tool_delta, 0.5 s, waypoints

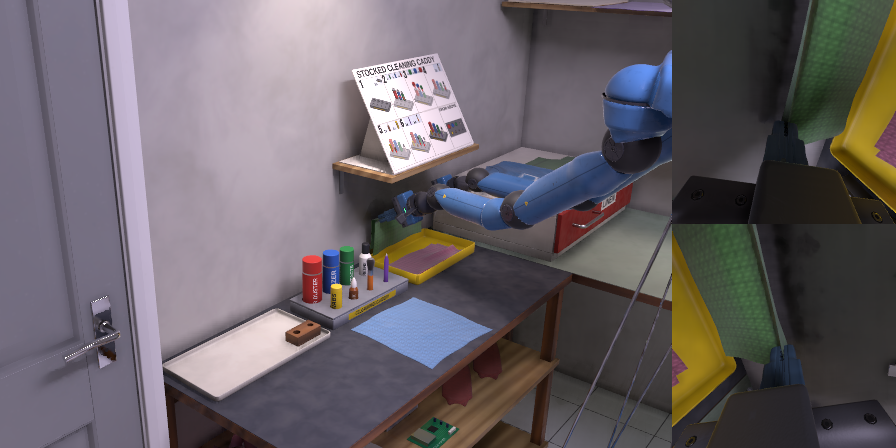R 286 783 2247, -66 49 57, -37 -87 32, 2. L 149 785 2088, -66 49 57, 38 87 -32, 2. Base. Camera 938, 0 36 93, 100 0 0

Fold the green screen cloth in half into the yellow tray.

R499491495503500500498 L500508495497500500498 B500500500
